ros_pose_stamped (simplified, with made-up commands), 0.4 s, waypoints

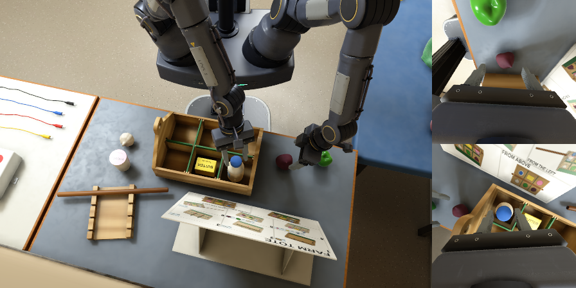R 452 46 940, 32 11 -94, 33 -94 0, 47. L 405 235 883, -8 -33 -94, 97 -23 -1, 81. Base. Camera 860 35 1892, -43 -5 -90, -5 100 -3
right_pose: {position: {x: 0.4518, y: 0.0455, z: 0.9400}, orientation: {x: -0.970, y: -0.168, z: -0.171, w: 0.027}}
right_gripper: {position: 0.0472}
left_pose: {position: {x: 0.4055, y: 0.2353, z: 0.8834}, orientation: {x: 0.771, y: 0.612, z: -0.138, w: 0.106}}
left_gripper: {position: 0.0810}
base: {forward: 0.0000, left: 0.0000, turn_left: 0.000}

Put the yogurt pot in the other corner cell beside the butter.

right_pose: {position: {x: 0.4446, y: -0.0149, z: 0.9700}, orientation: {x: -0.981, y: -0.089, z: -0.173, w: 0.013}}
right_gripper: {position: 0.0811}
left_pose: {position: {x: 0.4052, y: 0.2348, z: 0.8837}, orientation: {x: 0.771, y: 0.612, z: -0.138, w: 0.106}}
base: {forward: -0.0008, left: -0.0004, turn_left: 0.001}
